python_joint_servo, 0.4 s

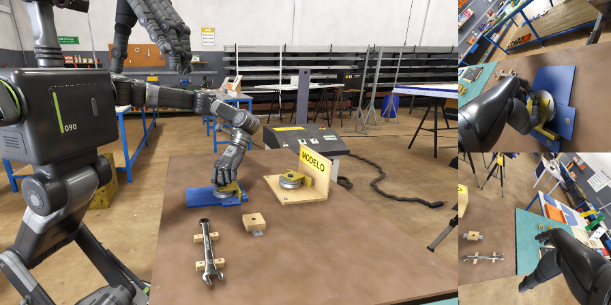R joints 112 43 -68 94 -101 101 -132, 494 -213 404, 0 0 -100, 100 0 0, 96, tips 15 -12 123, 21 106 124, 4 106 125, -13 107 122, -28 104 102. L joints 78 42 -86 82 116 -70 -73, 465 150 35, 0 1 -100, 27 96 1, 5, tips 17 -33 106, 20 -60 107, 7 -45 63, -10 -43 56, -22 -42 52. Torso joints 328. Base. Camera 728 -525 394, -32 89 -32, 94 34 -1
right.servo_j([1.953, 0.753, -1.185, 1.640, -1.768, 1.768, -2.312])
right.gripper.move(0.096)
right.move_thumb(0.015, -0.012, 0.123)
right.move_index(0.021, 0.106, 0.124)
right.move_middle(0.004, 0.106, 0.125)
right.move_ring(-0.013, 0.107, 0.122)
right.move_little(-0.028, 0.104, 0.102)
left.servo_j([1.354, 0.728, -1.504, 1.436, 2.021, -1.225, -1.281])
left.gripper.move(0.005)
left.move_thumb(0.017, -0.033, 0.106)
left.move_index(0.020, -0.060, 0.107)
left.move_middle(0.007, -0.045, 0.063)
left.move_ring(-0.010, -0.043, 0.056)
left.move_little(-0.022, -0.042, 0.052)
torso.move(0.328)
base.move(0.000, 0.000, 0.000)

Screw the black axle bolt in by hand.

right.servo_j([1.954, 0.754, -1.184, 1.643, -1.766, 1.770, -2.310])
left.servo_j([1.386, 0.527, -1.525, 1.177, 2.059, -1.612, -1.829])
left.gripper.move(0.001)
left.move_thumb(0.018, -0.033, 0.106)
left.move_index(0.020, -0.059, 0.107)
